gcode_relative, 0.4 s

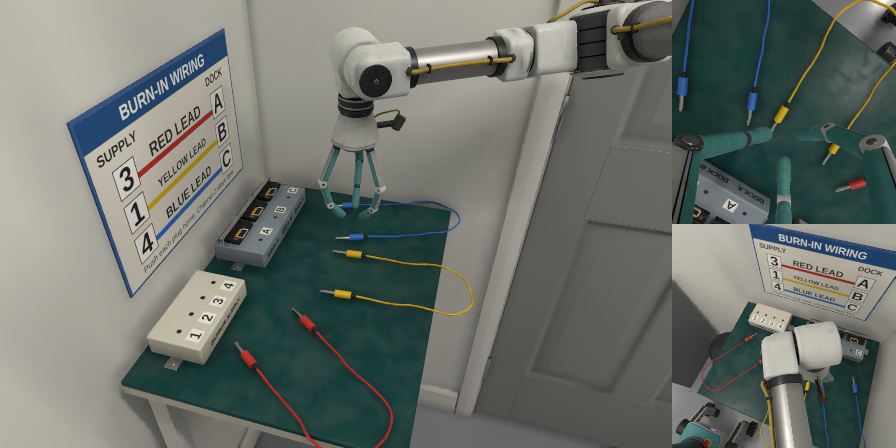R 501 -453 124, 0 0 -100, -8 100 0, 30, tips 0 -22 200, 19 11 200, -19 10 200. Base. Camera 319 287 669, 22 -76 -60, -96 -28 0

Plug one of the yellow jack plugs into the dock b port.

G91 G1 X-0.5 Y-0.2 Z-4.4 A0.0 B0.0 C0.0 S30.6
